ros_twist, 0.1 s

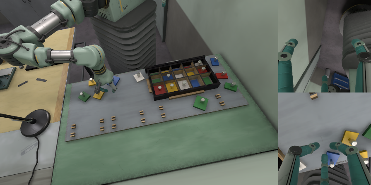R 267 -400 97, 1 0 -100, -100 -4 -1, 30, tips 0 -24 146, 20 12 147, -20 12 147. L 263 158 353, -12 39 -91, 4 -92 -39, 142, tips 0 82 147, 71 -41 147, -71 -41 147. Base. Camera 690 -552 679, -41 33 -85, 75 65 -11

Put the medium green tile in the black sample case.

right_twist: {linear: {x: -0.171, y: -0.157, z: 0.001}, angular: {x: -0.02, y: 0.08, z: 0.14}}
right_gripper: {position: 0.031}
right_thumb: {thumb_x: 0.000, thumb_y: 0.000, thumb_z: 0.000}
right_index: {index_x: 0.000, index_y: 0.000, index_z: 0.000}
right_middle: {middle_x: 0.000, middle_y: 0.000, middle_z: 0.000}
left_twist: {linear: {x: 0.000, y: 0.000, z: 0.000}, angular: {x: 0.00, y: 0.00, z: 0.00}}
left_gripper: {position: 0.142}
left_thumb: {thumb_x: 0.000, thumb_y: 0.000, thumb_z: 0.000}
left_index: {index_x: 0.000, index_y: 0.000, index_z: 0.000}
left_middle: {middle_x: 0.000, middle_y: 0.000, middle_z: 0.000}
cmd_vel: {linear: {x: 0.000, y: 0.000}, angular: {z: 0.00}}
